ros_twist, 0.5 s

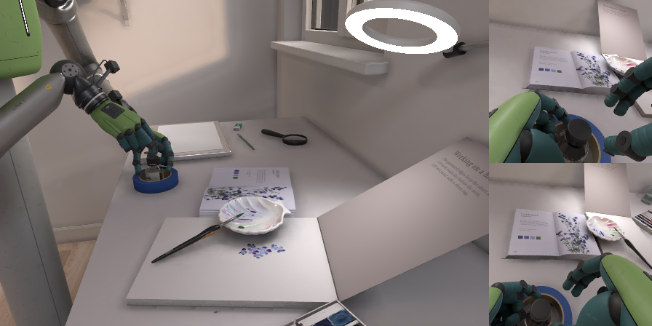R 350 81 103, 11 33 -94, 96 -29 1, 41, tips 15 19 125, 24 75 126, 6 74 125, -10 40 66, -22 39 59. L 352 116 41, 26 -72 -64, -94 -34 0, 39, tips 15 -10 124, 15 -84 126, 6 -44 75, -10 -40 66, -21 -39 60. Camera 788 -635 385, -24 90 -37, 97 24 -3

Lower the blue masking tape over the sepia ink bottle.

right_twist: {linear: {x: 0.000, y: 0.000, z: 0.000}, angular: {x: 0.00, y: 0.00, z: 0.00}}
right_gripper: {position: 0.041}
right_thumb: {thumb_x: 0.000, thumb_y: 0.000, thumb_z: 0.000}
right_index: {index_x: 0.000, index_y: 0.000, index_z: 0.000}
right_middle: {middle_x: 0.000, middle_y: 0.000, middle_z: 0.000}
right_ring: {ring_x: 0.000, ring_y: 0.000, ring_z: 0.000}
right_little: {little_x: 0.000, little_y: 0.000, little_z: 0.000}
left_twist: {linear: {x: 0.001, y: -0.001, z: -0.008}, angular: {x: 0.00, y: 0.00, z: 0.00}}
left_gripper: {position: 0.039}
left_thumb: {thumb_x: 0.000, thumb_y: 0.000, thumb_z: 0.000}
left_index: {index_x: 0.000, index_y: 0.000, index_z: 0.000}
left_middle: {middle_x: 0.000, middle_y: 0.000, middle_z: 0.000}
left_ring: {ring_x: 0.000, ring_y: 0.000, ring_z: 0.000}
left_little: {little_x: 0.000, little_y: 0.000, little_z: 0.000}
